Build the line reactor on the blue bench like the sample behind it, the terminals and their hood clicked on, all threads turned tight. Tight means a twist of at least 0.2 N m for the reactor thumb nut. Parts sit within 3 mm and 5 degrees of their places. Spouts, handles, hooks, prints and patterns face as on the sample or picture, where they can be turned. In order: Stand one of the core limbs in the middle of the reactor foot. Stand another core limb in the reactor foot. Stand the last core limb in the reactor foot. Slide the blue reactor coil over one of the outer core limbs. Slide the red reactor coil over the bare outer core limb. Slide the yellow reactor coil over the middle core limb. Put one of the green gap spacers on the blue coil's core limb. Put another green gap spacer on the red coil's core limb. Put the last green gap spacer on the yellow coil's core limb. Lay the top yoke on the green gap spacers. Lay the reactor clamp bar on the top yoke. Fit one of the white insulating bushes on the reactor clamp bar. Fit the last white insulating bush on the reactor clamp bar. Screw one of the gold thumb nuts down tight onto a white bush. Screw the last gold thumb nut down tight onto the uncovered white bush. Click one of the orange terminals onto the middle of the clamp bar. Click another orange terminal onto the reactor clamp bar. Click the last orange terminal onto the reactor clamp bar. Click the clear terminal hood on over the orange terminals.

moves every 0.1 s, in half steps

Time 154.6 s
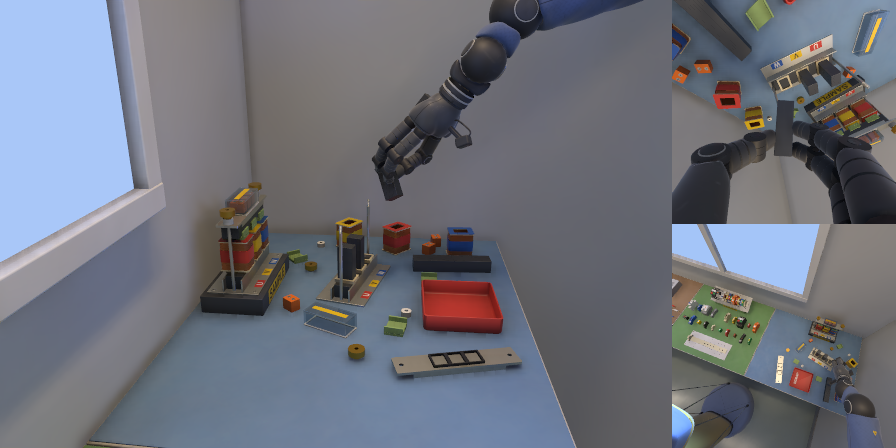C520 R528568507443578524436475428016t500480675i515518677m485518678e681463498

R532542479522478517500e550510487
R525542480519480517500e533500492
R522540482516482516500
R519542484518482515500
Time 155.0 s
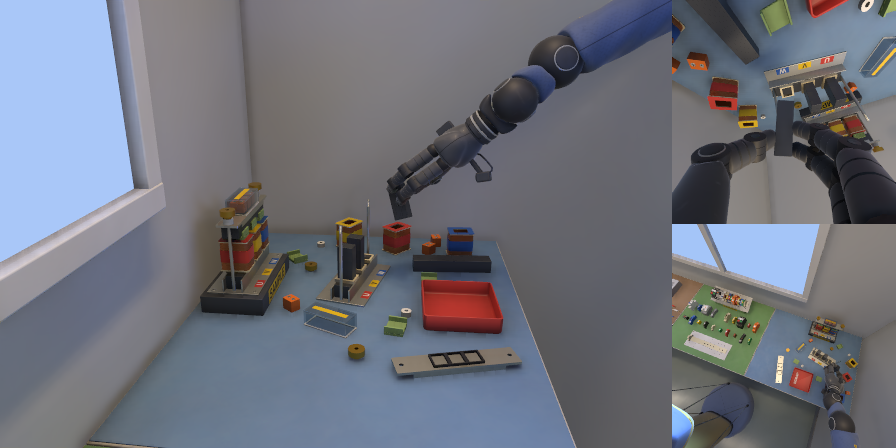C520 R533577503431568525450480416016t500480675i515518677m485518678e689463496

R517546485519480517500
R516552484522478517500
R515554486523478519500
R512554486522478517500
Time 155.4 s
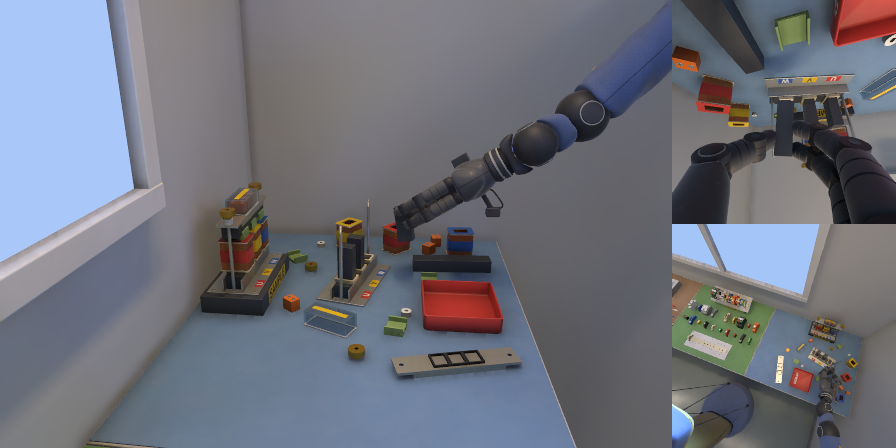C520 R536588501420555523466490407016t500480675i515518677m485518678e683463497

R510554489522478517500
R507546491519480517500
R503524493513490511500
R502502496505498504500
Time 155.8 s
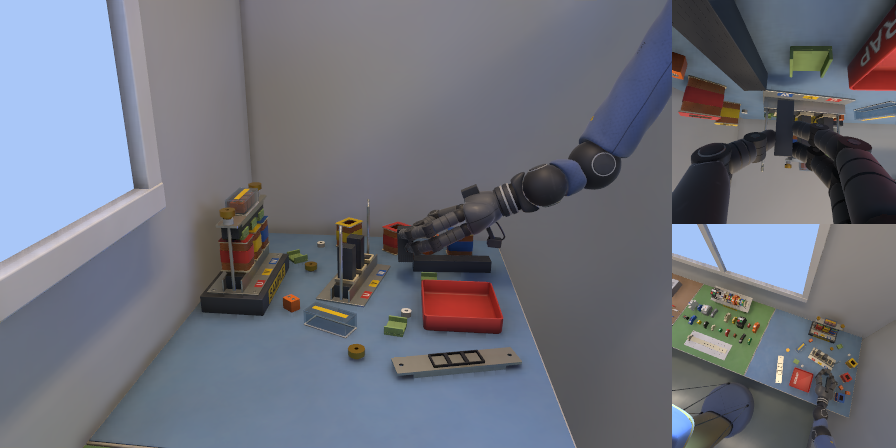C520 R537598499412544518479499402016t500480675i515518677m485518678e668467500

hold
hold
Rt500528486i500476489
hold
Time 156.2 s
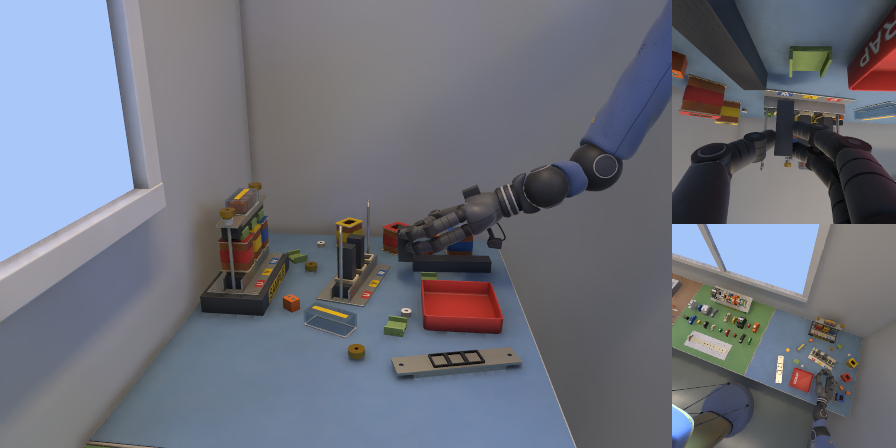C520 R537598499412543519479500402016t500480675i515518677m485518678e668467500

R497498499
R496496500
R498496501
hold
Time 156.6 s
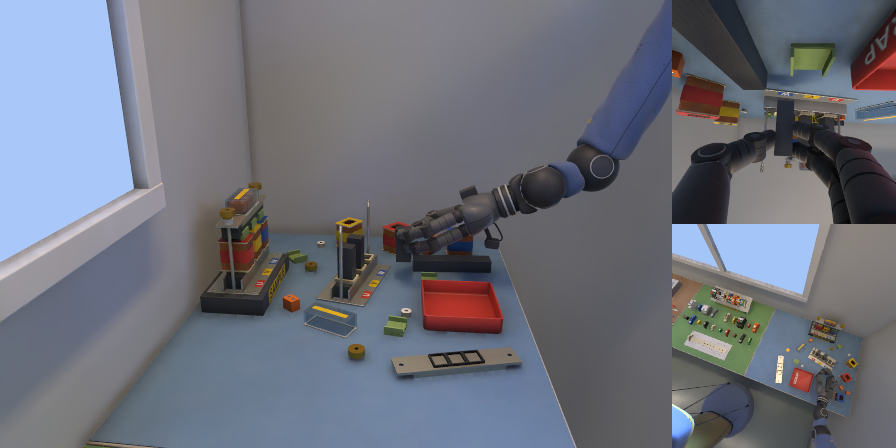C520 R536598500412543519479500402016t500480675i515518677m485518678e667467500

hold
hold
R502508496501500502500
R502522496
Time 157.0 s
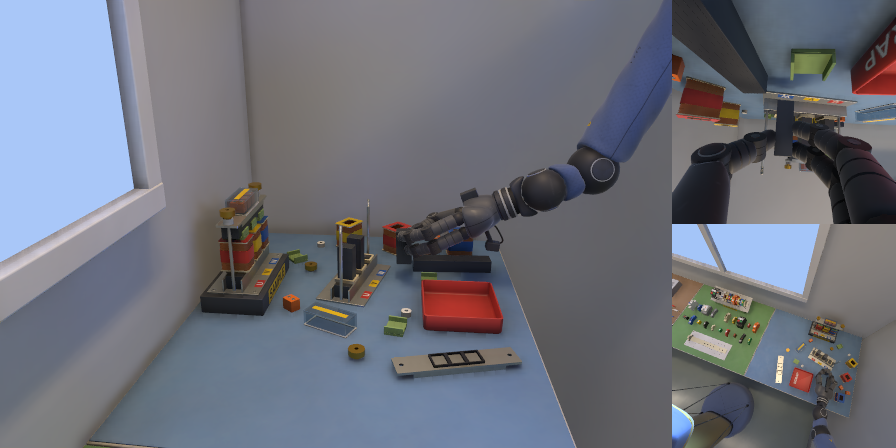C520 R537600499412543519479500402016t500480675i515518677m485518678e666467500

R502526496e463522501
R502524496501500502500e474526499
R502518496e481520500
R502510496e486516499
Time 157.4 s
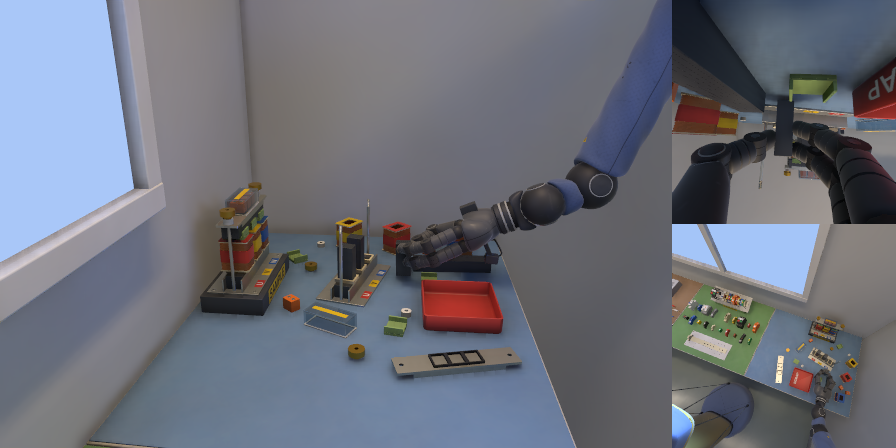C520 R536606499411542519479500402016t500480675i515518677m485518678e660471500

R502504496e490514499
R503502498
hold
hold
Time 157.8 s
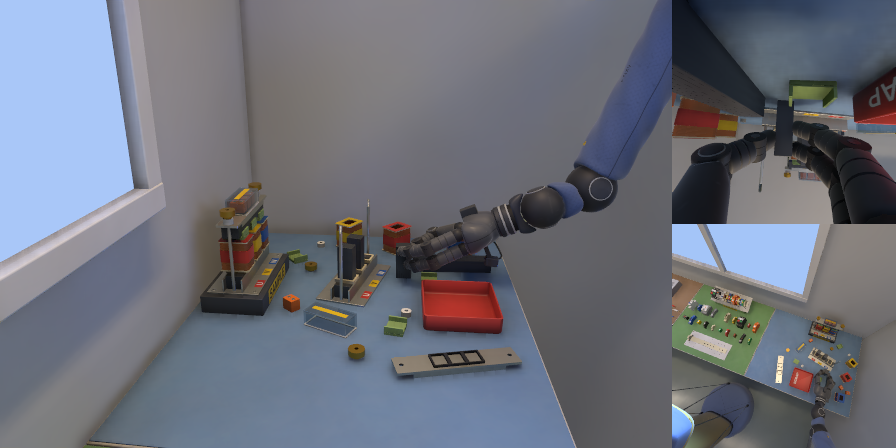C520 R537607499411542519479500402016t500480675i515518677m485518678e660473500

R501496497
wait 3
R503496498
Rt500527487m500473487
hold
R502494496
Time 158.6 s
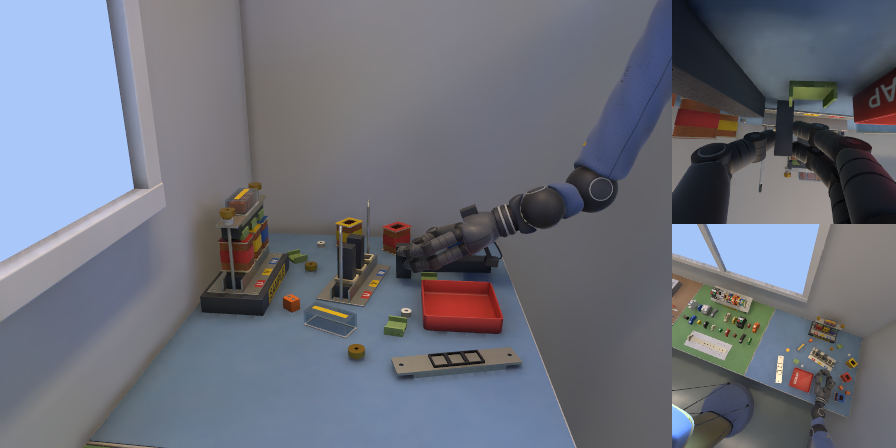C520 R537607499411542519479500402016t500480675i515518677m485518678e660473500

hold
hold
R501496497
R502498499
R503500498e497508499
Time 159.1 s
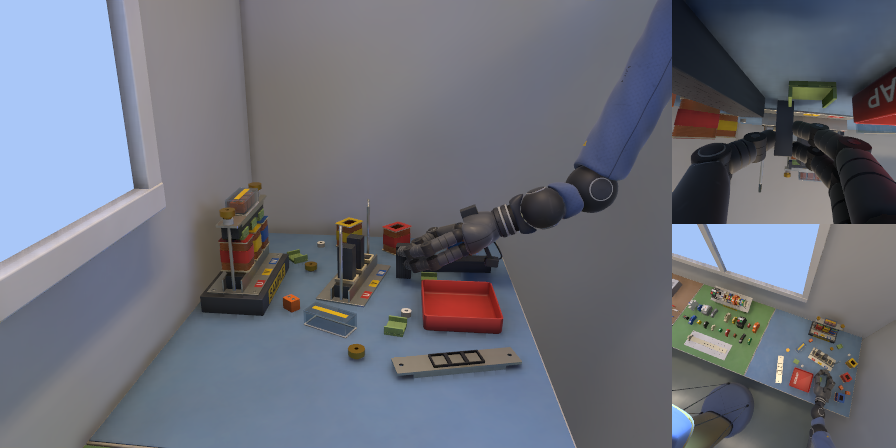C520 R537607499411542519479500402016t500480675i515518677m485518678e660473500

R502494496e496502500
Re491498501
hold
hold
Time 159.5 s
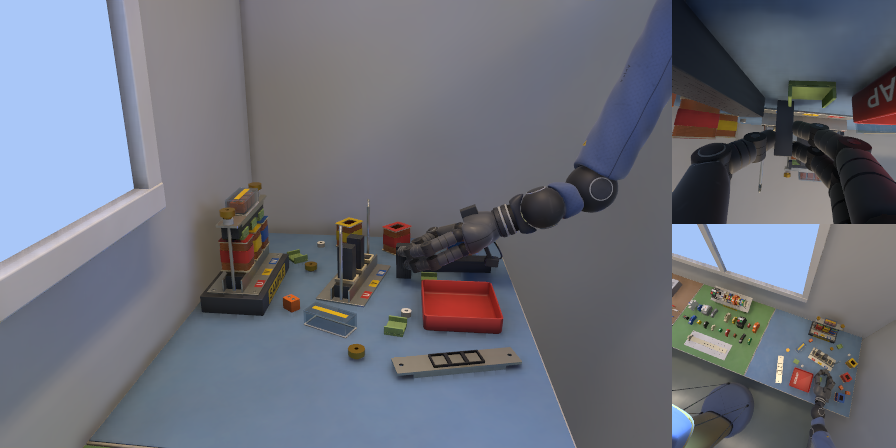C520 R537607499411542519479500402016t500480675i515518677m485518678e659473500

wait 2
R502496499t500517493i500485494m500483493
Rt500503499i500497499m500497499
Rt500499500i500501500m500501500e502508499
Rt500498500i500502500m500502500
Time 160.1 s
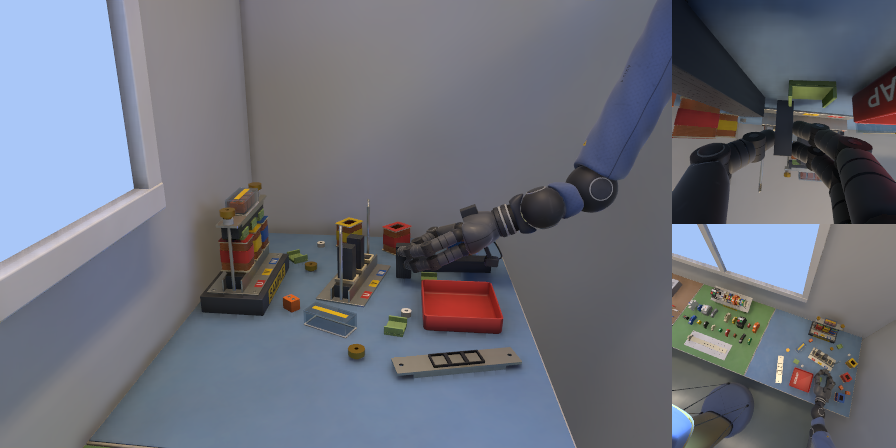C520 R537607499411542519479500402018t500479676i515519678m485519678e660473500

R503498498t500497500i500503500m500503500
Rt500494500i500507500m500507500
Rt500491500i500509500m500509500
Rt500494501i500507500m500507500
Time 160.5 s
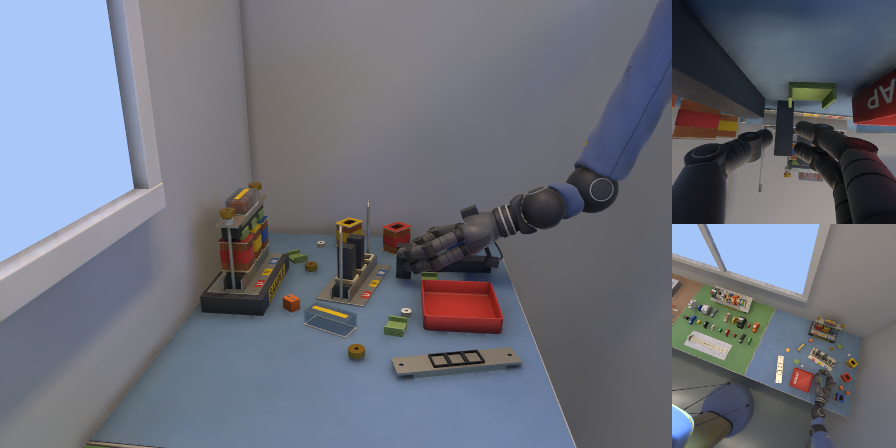C520 R537607499411542519479500402031t500472676i515526678m485526678e660473500

R501496497
hold
hold
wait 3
R501494497500500496500
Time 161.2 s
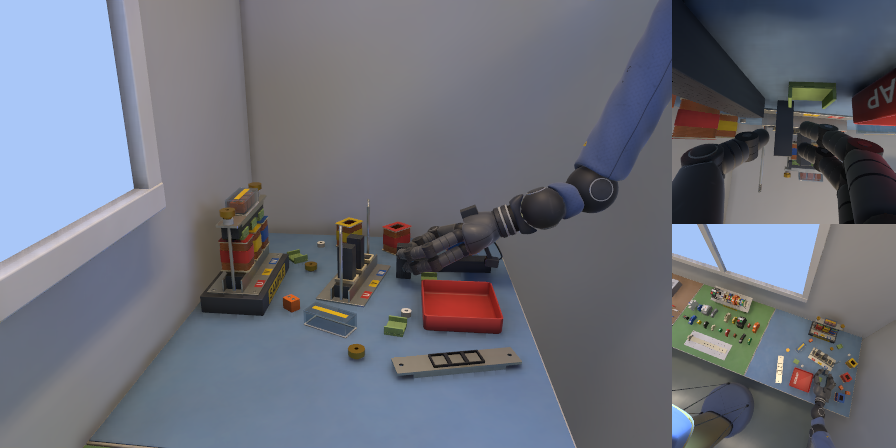C520 R537607499411542519479500402038t500469677i515529678m485530678e660473500

R499492498497498488500
R497488499496498477500
R498488497495498468500
R497486499494498466500
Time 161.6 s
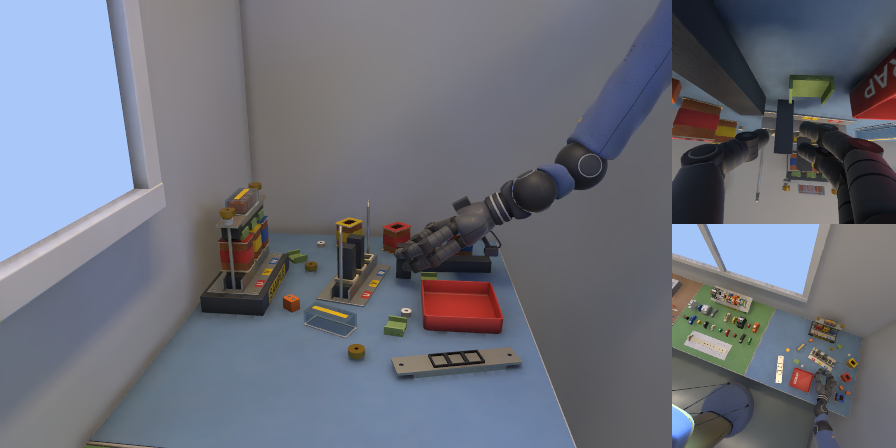C520 R536607499419556517480501402038t500469677i515529678m485530678e667468500

R496488498493498465500
R495488499494498462500
R495488499494498462500
R495488499494498462500
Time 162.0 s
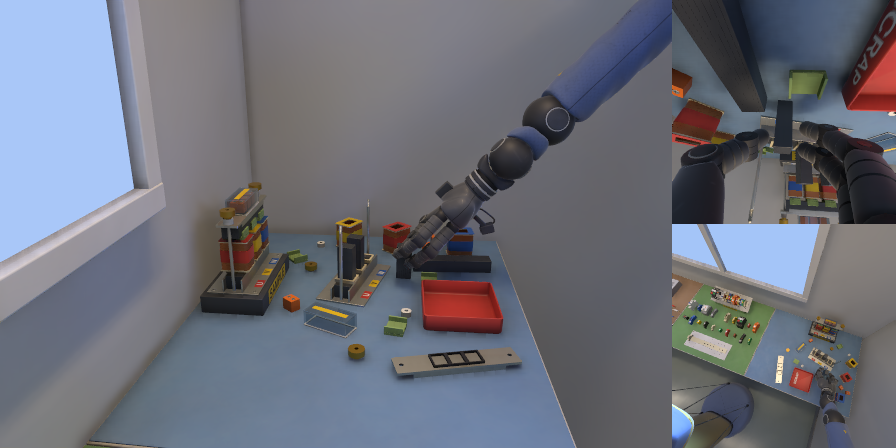C520 R535605499433573513481501402038t500469677i515529678m485530678e671464500

R493490500494498462500
R493490500494500462500
R493490500494500462500
R492490498494498462500e420510503
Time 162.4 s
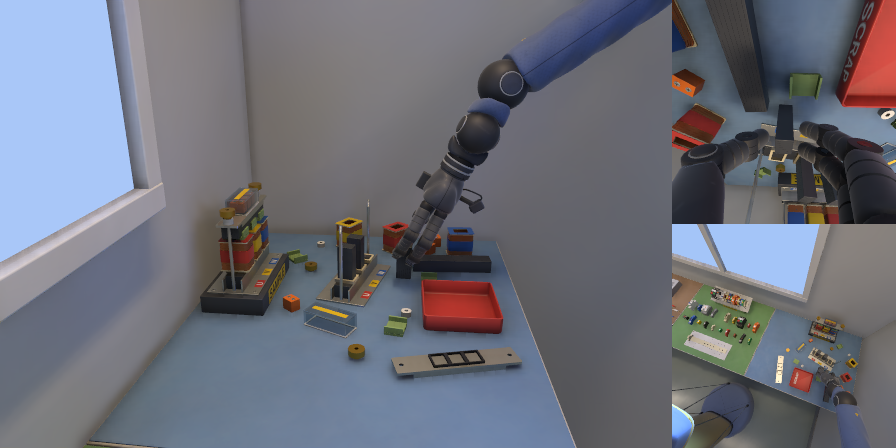C520 R535604500455589509482501402038t500469677i515529678m485530678e661464501

R490490499494498462500e410512502
R492494498494500462500
R490492499494500462500
R491492496495498464500
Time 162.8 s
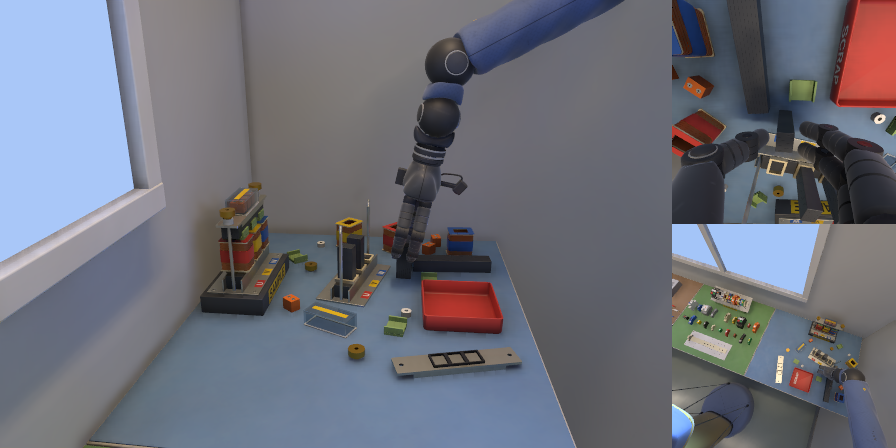C520 R534603500484599502484500401038t500469677i515529678m485530678e643466501

R492494495496498470500
R493494497497500479500
R498496497498500489500
R501496497
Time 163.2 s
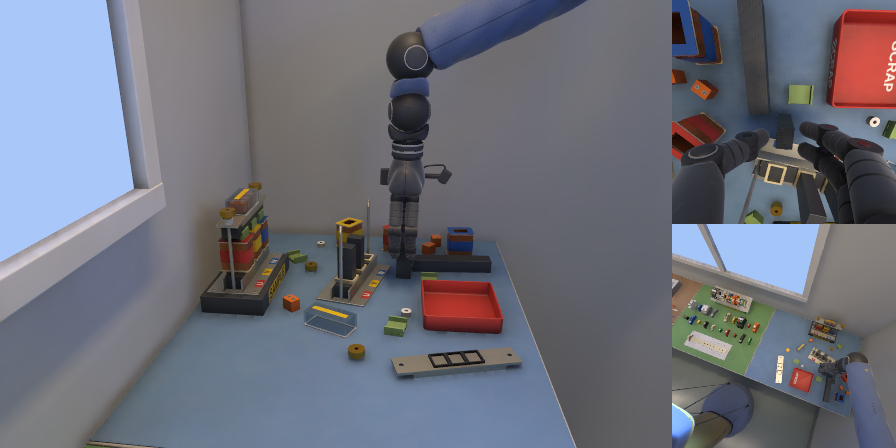C520 R533602500499600499484499401038t500469677i515529678m485530678e631466500

hold
hold
hold
R502500496502502499500t500503500i500498500m500497500
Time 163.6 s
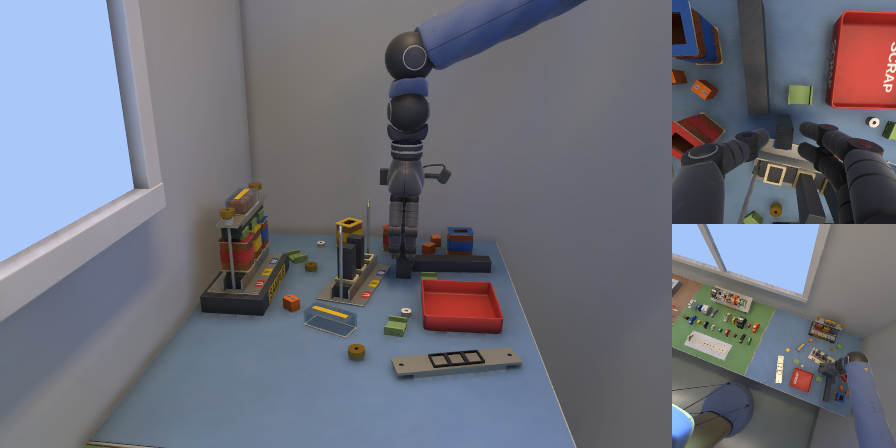C520 R533602500500600499485499401038t500469677i515529678m485530678e630466500

R505500497502504499500t500504499m500497499
R505498497t500514496i500490497m500490497
Rt500504499i500497499m500497499
Rt500510497i500492498m500491498
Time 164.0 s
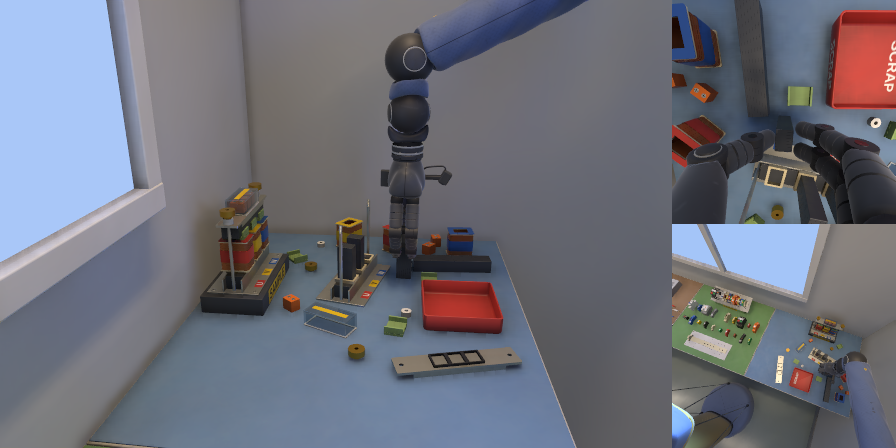C520 R533603500500600500483500401022t500478674i515523676m485523676e630466500

Rt500494502i500503502m500503502
Rt500493503
Rt500501500i500499500m500499500
Rt500518494i500487496m500487496
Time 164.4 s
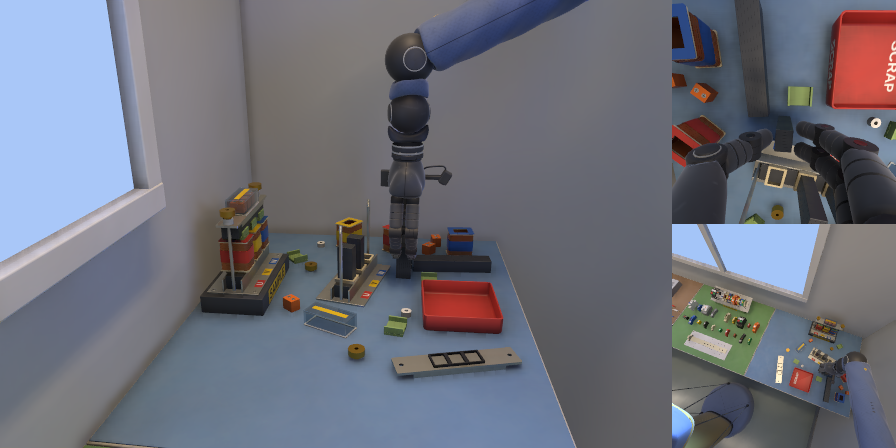C520 R533603500500600500483500401029t500474677i515525678m485524678e630466500

Rt500531486i500478491m500478491
Rt500497501i500502501m500502501
Rt500508497i500493498m500493498
Rt500519491i500484494m500484494
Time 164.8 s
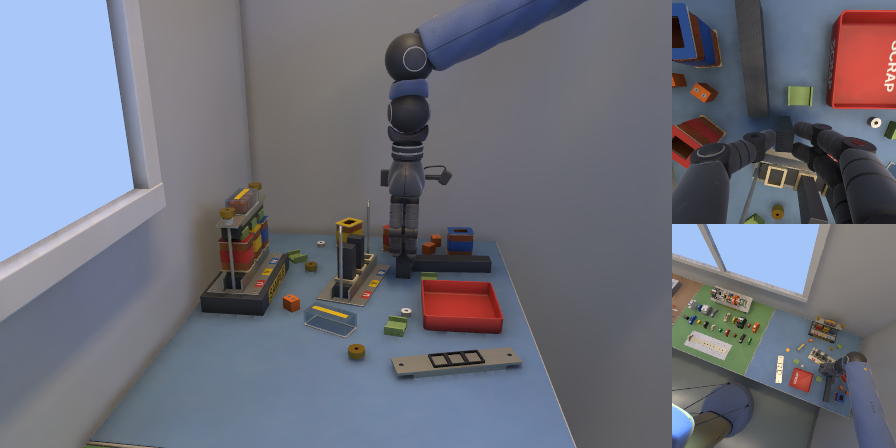C520 R533603500500600500483500401019t500480675i515521677m485520677e630466500

Rt500529486i500477491m500478491
Rt500527486
Rt500527486m500478491
Ri500477491
Rt500527487
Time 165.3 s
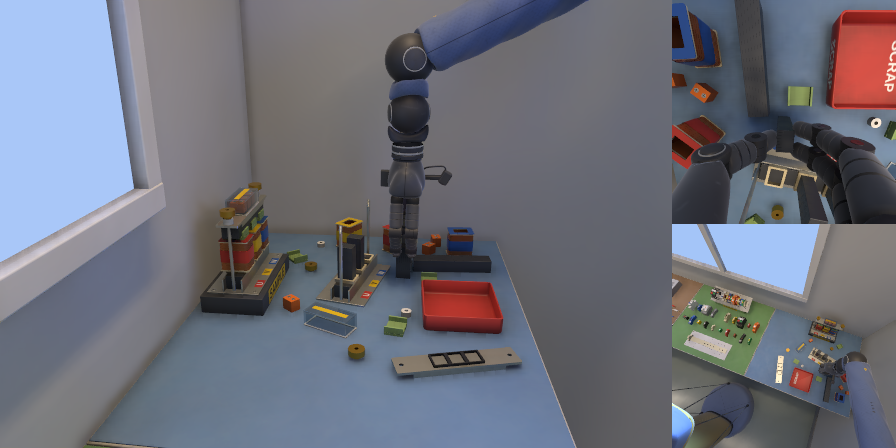C520 R533603500500600500483500401016t500482674i515520676m485519676e630466500

R501492497500498500500
R499480498500490500500
R496466498500480500500
R495464499502472499500
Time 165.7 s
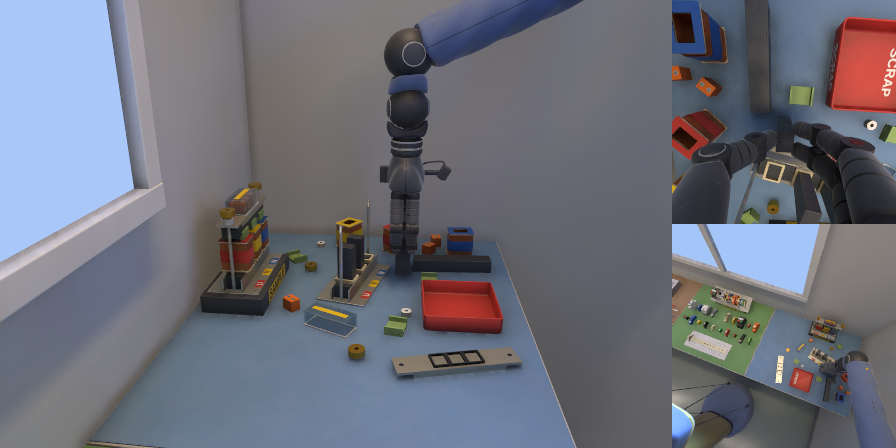C520 R533601500500600500488500401016t500482674i515520677m485519676e630465500

R493466500502466499500
R493470500500464500500
R493476500500464500500
R493478500500464500500
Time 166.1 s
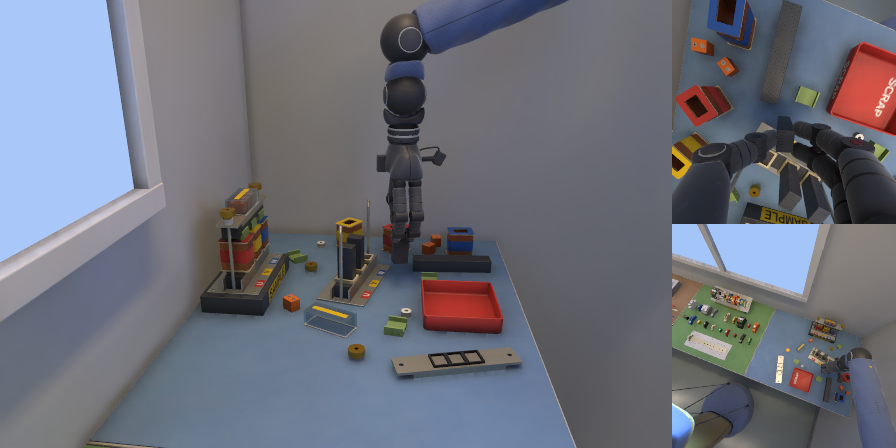C520 R531595501501600500514500401016t500482674i515520677m485519676e630464500

R493476500502464499500
R493476500502464499500e483492499
R492476498500464500500e483486499
R493476500500464500500e492492498
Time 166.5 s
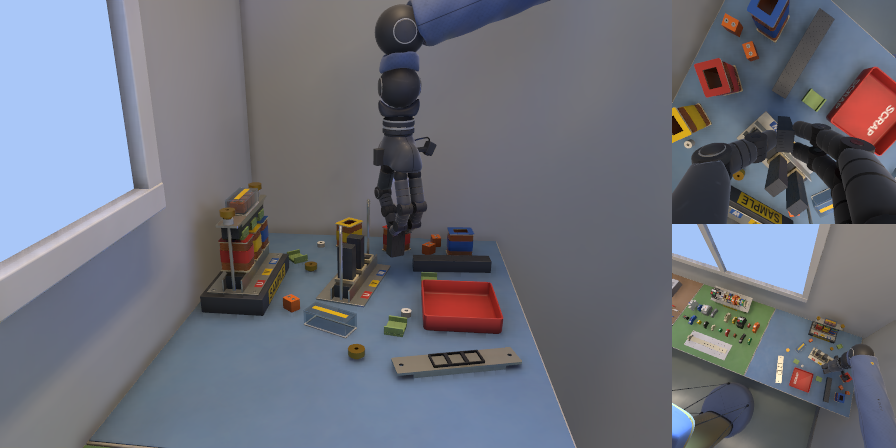C520 R529591501501600501545500410016t500482674i515520677m485519676e628461500

R496476500502464499500e492498498
R495478499502464499500e487498498
R490478499500464500500e485492498
R493480500500464500500
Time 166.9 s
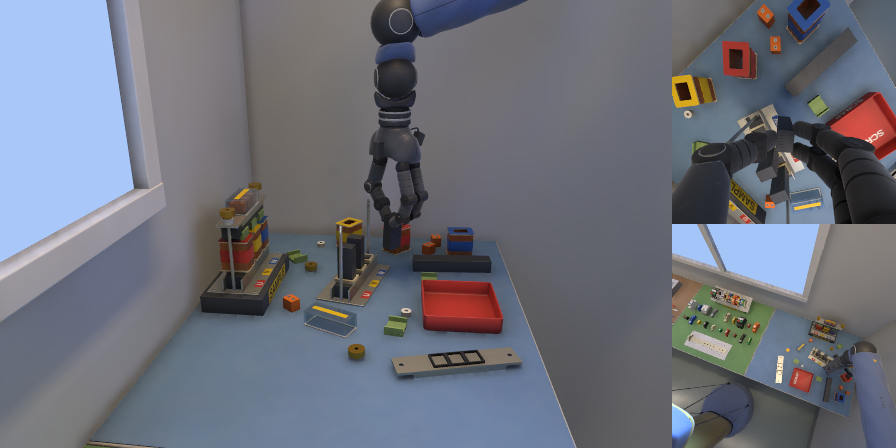C520 R527587502501600501568500426016t500482674i515520677m485519676e627460499

R493482500502464499500
R493484500502464499500
R493484500500464500500
R493486500500466500500
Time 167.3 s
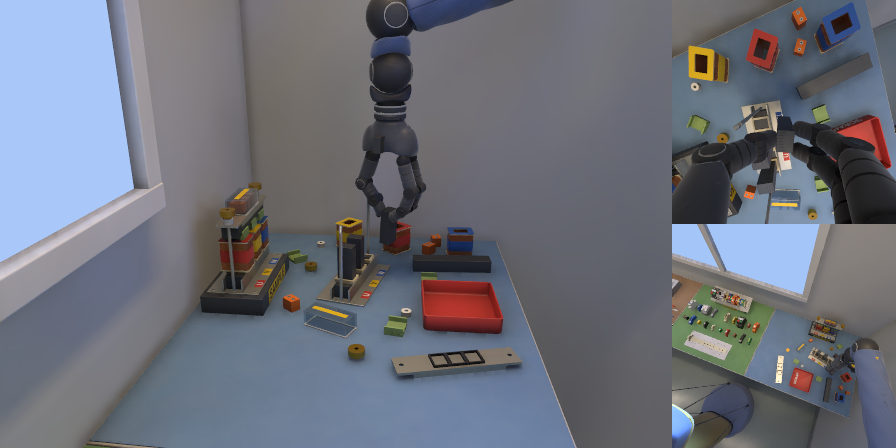C520 R525584502501600502586500448016t500482674i515520677m485519676e626459499

R493486500500466500500
R493486500502464499500
R493486500502464499500
R492486498500464500500
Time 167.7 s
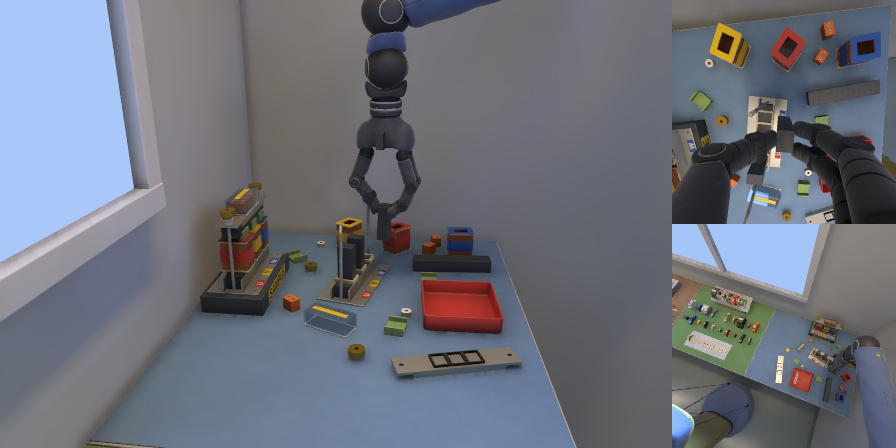C520 R523583503501600502596499473016t500482674i515520677m485519676e624458499

R495486499500464500500
R495486499502464499500e485490498
R495486499502464499500
R492484498500464500500
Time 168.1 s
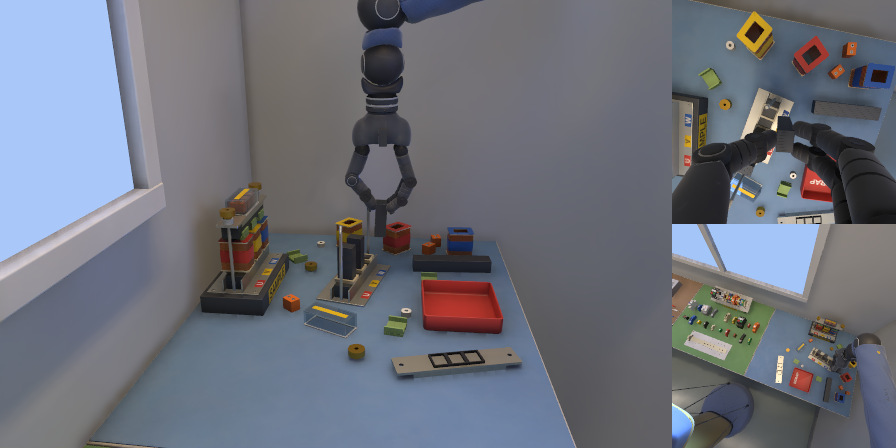C520 R521581503501600503600499501016t500482674i515520677m485519676e622456499

R493484500499464498500
R491484501502464499500
R493486500502464499500
R495486499500464500500
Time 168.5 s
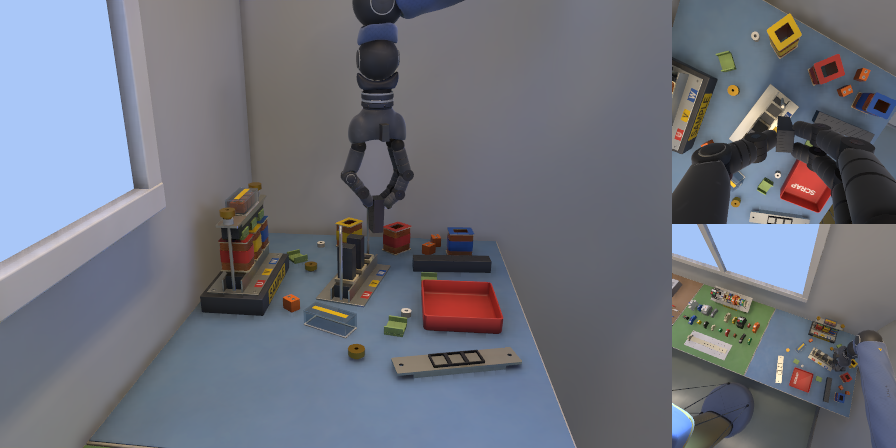C520 R519579504501600503597498526016t500482674i515520677m485519676e620455498

R493486500500464500500
R493486500501466497500
R493486500501466497500e478490494
R493486500500464500500
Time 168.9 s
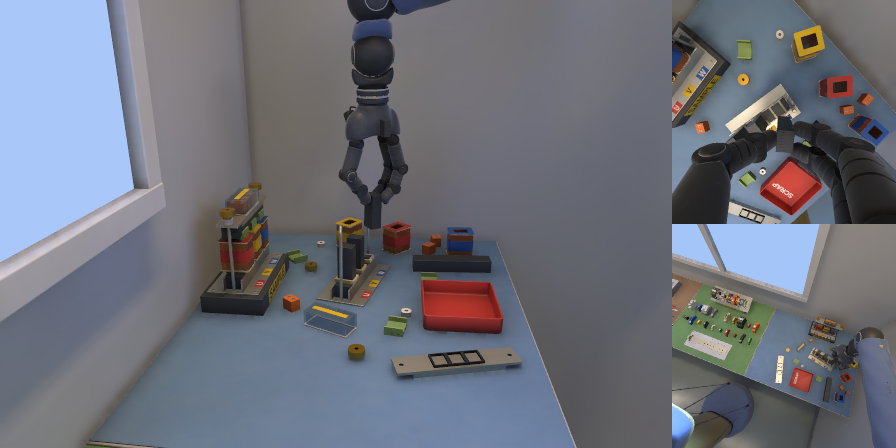C520 R517577504502600503584497554016t500482674i515520677m485519676e618453498

R495486499500464500500
R495490499502464499500
R493492500502464499500
R493496500499464498500
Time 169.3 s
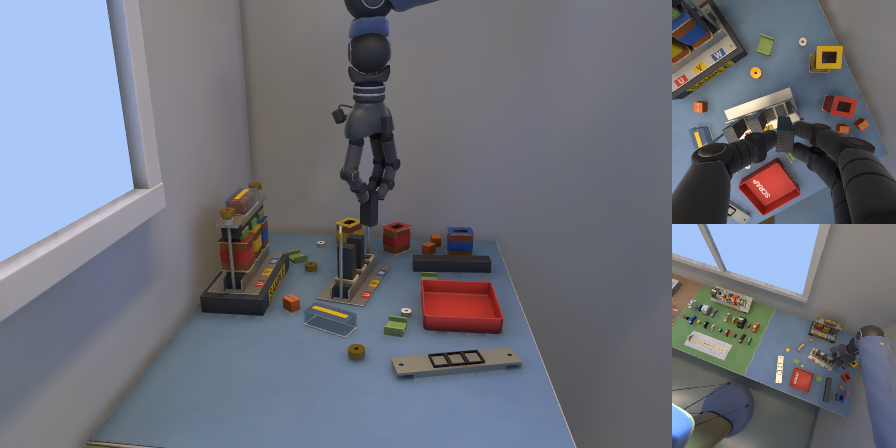C520 R515576505501600504565496576016t500482674i515520677m485519676e616452497

R493498500499464498500
R493502500502464499500
R492506498502466499500
R495510499500474500500e477502493
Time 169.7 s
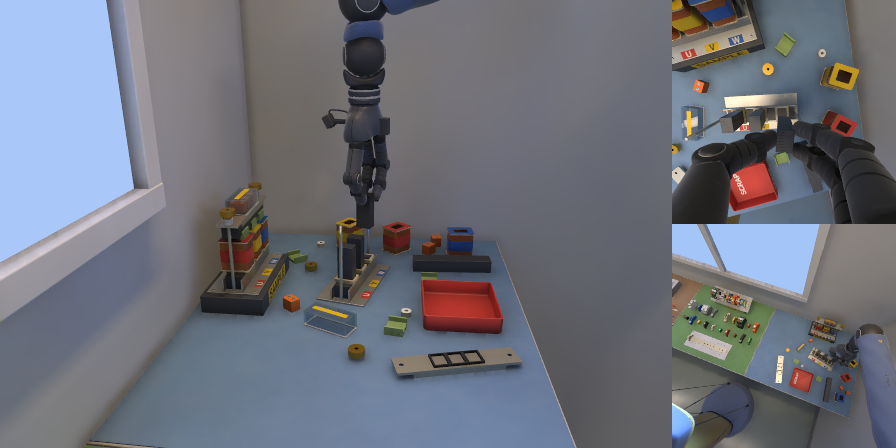C520 R513578505502600504542496591016t500482674i515520677m485519676e613452496

R496508498500480500500e484498496
R501502497
hold
hold
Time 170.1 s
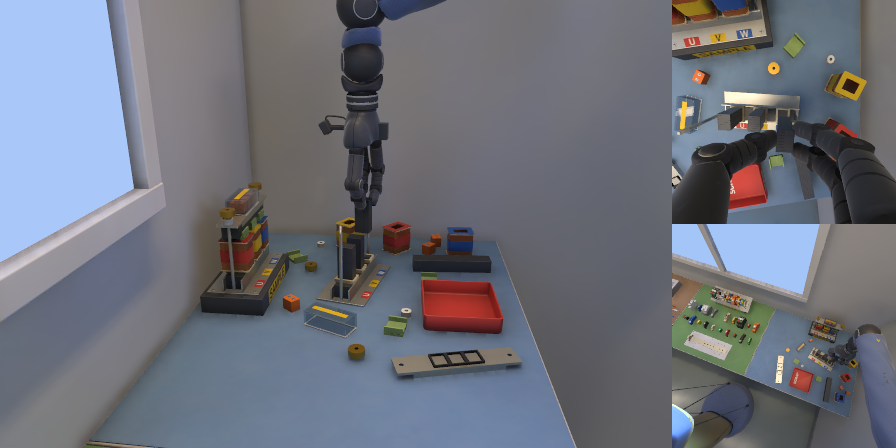C520 R513580505502600504534496594016t500482674i515520677m485519676e612452496

hold
hold
R501496497
R501512497500496500500
R502528496501494502500
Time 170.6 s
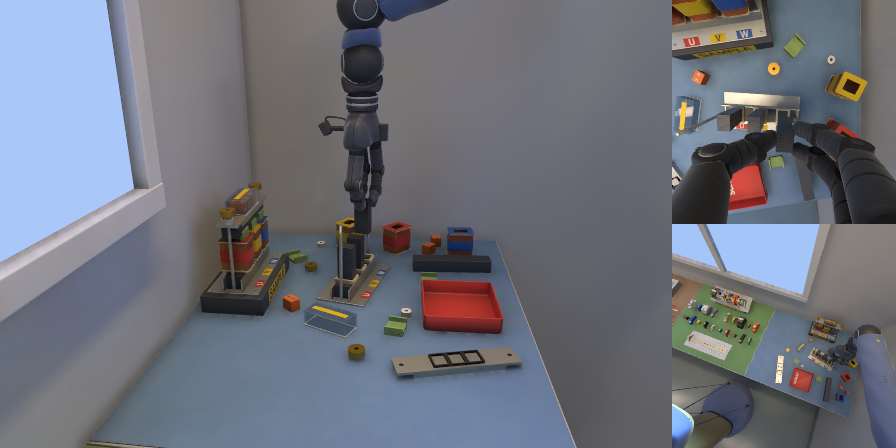C520 R512582505501600504533496594016t500482674i515520677m485519676e612452496

R502534496
R502532496
R502530496
R503530498
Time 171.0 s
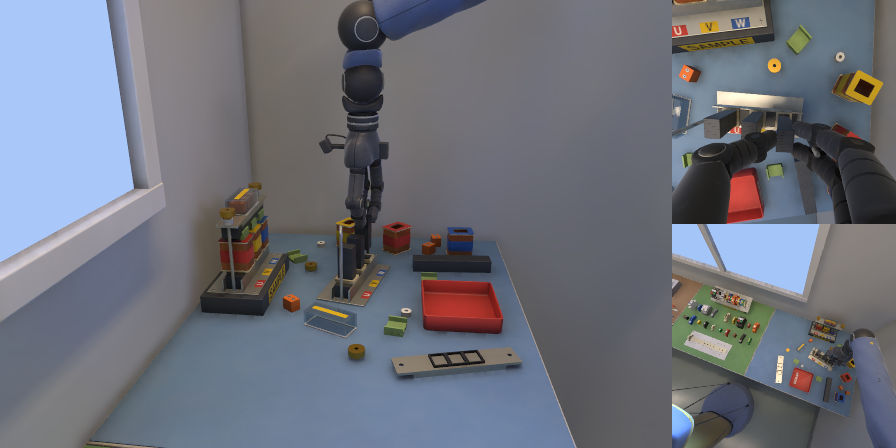C520 R513590505501600504532496595016t500482674i515520677m485519676e610456496

R501520497t500526488i500476490
R501512497
R501506497
R502504496
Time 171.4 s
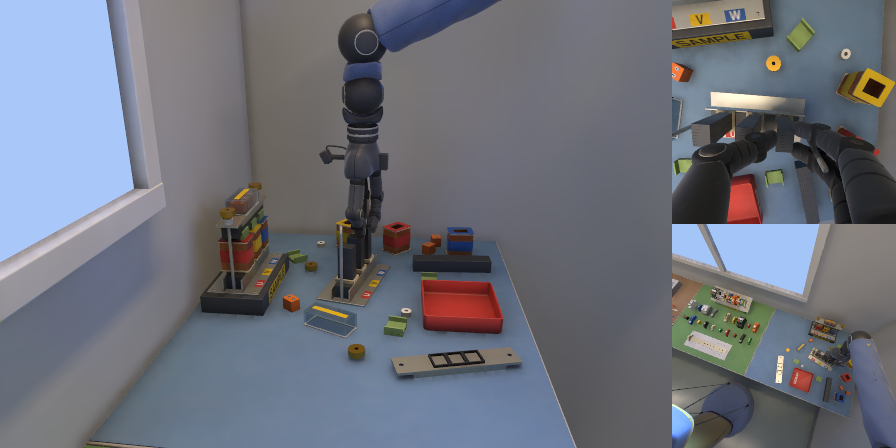C520 R512595505501600504532496595016t500482675i515520677m485519676e609458495

hold
hold
Rt500520491i500482493m500483494
R501492497t500507497i500494498m500494498
R501490497t500499500i500501500m500501500
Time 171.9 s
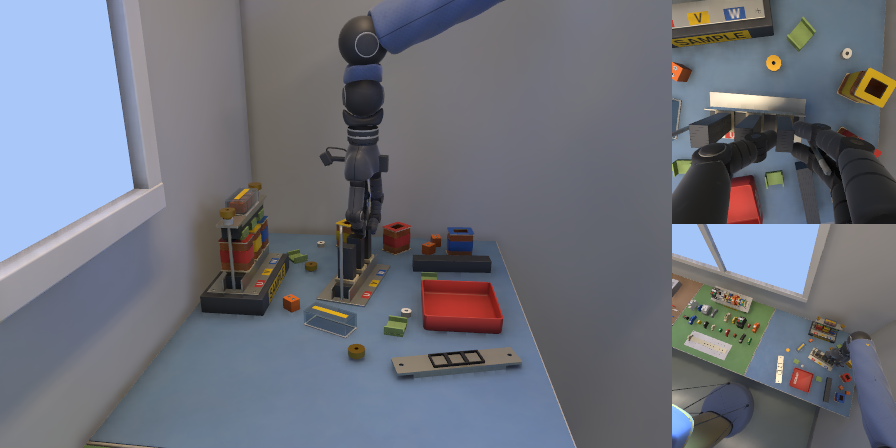C520 R512595505501600504532496595017t500481675i515520677m485520677e609458495

R501488497t500498500i500502500m500502500
R503480498t500498500i500503500m500503500
R503470498t500497500i500504500m500504500
R502452496t500486500i500513500m500513500
